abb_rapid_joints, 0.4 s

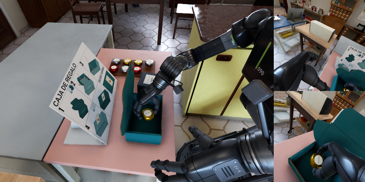R joints 46 19 -49 108 28 -88 47, 478 -15 112, -4 14 -99, 98 22 0, 49, tips 15 14 124, 24 78 125, 6 78 125, -10 42 56, -22 42 51. L joints 49 63 -17 131 65 -90 107, 440 248 336, 33 -65 -68, -76 -61 21, 96, tips 15 12 123, 21 -106 124, 4 -106 125, -13 -107 122, -28 -104 102. Torso joints 307. Base. Camera 523 415 687, -1 -70 -71, -100 3 -2
T_ROB_R: MoveAbsJ [45.7,19.0,-49.0,108.5,27.9,-88.0,47.4], vmax, fine, tool0;
T_ROB_R: g_MoveTo 49.0;
T_ROB_R: Set_thumb [14.9,14.1,124.0];
T_ROB_R: Set_index [23.9,78.5,125.5];
T_ROB_R: Set_middle [6.4,77.7,125.3];
T_ROB_R: Set_ring [-10.1,42.1,56.1];
T_ROB_R: Set_little [-21.8,41.8,50.9];
T_ROB_L: MoveAbsJ [49.3,62.6,-16.7,131.0,65.3,-90.4,106.6], vmax, fine, tool0;
T_ROB_L: g_MoveTo 96.0;
T_ROB_L: Set_thumb [15.0,12.0,123.1];
T_ROB_L: Set_index [21.1,-105.6,124.2];
T_ROB_L: Set_middle [4.0,-106.2,125.3];
T_ROB_L: Set_ring [-12.6,-106.9,121.5];
T_ROB_L: Set_little [-28.1,-104.4,102.2];
Set_torso [306.7];
Set_base [0.0,0.0,0.0];

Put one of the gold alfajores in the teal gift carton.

T_ROB_R: MoveAbsJ [46.6,14.3,-51.3,104.3,24.1,-87.6,49.2], vmax, fine, tool0;
T_ROB_R: g_MoveTo 34.3;
T_ROB_R: Set_thumb [16.9,29.1,122.0];
T_ROB_R: Set_index [22.8,72.2,124.1];
T_ROB_R: Set_middle [6.3,70.5,123.6];
T_ROB_R: Set_ring [-10.1,42.8,56.0];
T_ROB_R: Set_little [-21.1,41.0,51.6];
T_ROB_L: MoveAbsJ [49.5,62.4,-16.8,131.1,65.3,-90.6,106.7], vmax, fine, tool0;
